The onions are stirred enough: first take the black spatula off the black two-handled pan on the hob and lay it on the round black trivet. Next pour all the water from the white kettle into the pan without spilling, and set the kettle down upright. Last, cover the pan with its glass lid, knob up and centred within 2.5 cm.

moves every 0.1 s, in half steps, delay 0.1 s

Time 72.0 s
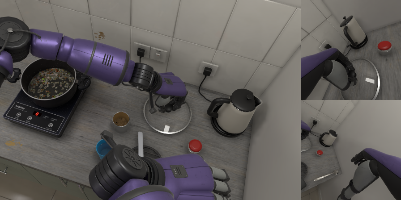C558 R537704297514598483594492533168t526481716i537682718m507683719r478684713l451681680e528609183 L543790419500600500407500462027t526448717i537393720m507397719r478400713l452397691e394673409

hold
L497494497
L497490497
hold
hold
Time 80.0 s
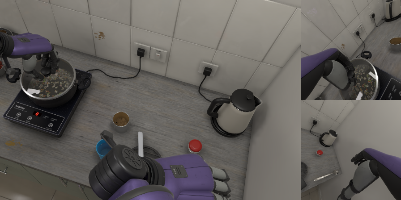C558 R536704297514598483594492533168t526481716i537682718m507683719r478684713l451681680e528609183 L402754439501600499435500424033t526450717i538391719m506391719r478395713l451391691e281738364

Li498477499m501477499l501482500
Li499487500m501485500r500488500l501488500
Li500496501m500497501
Lm500502501l500496500
hold
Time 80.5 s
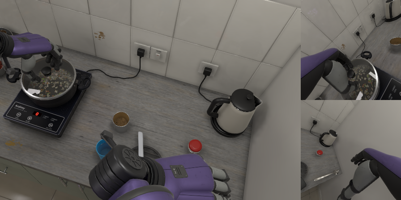C558 R536704297514598483594492533168t526481716i537682718m507683719r478684713l451681680e528609183 L402753439501600499435500424072t526467717i537369719m507367719r478369713l452366691e281738364

hold
hold
L499470498
L501438496e527462550
L504410488e536450564
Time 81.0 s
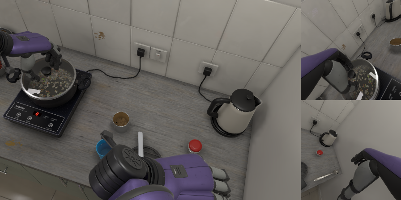C558 R536704297514598483594492533168t526481716i537682718m507683719r478684713l451681680e528609183 L402750439502600499435501424071t526467717i537370719m507369719r478369713l452365691e281737365

L510398480e538440569
L514396469e544430574
L517400464e545430571
L516420467e541434562
L513440472e535440551
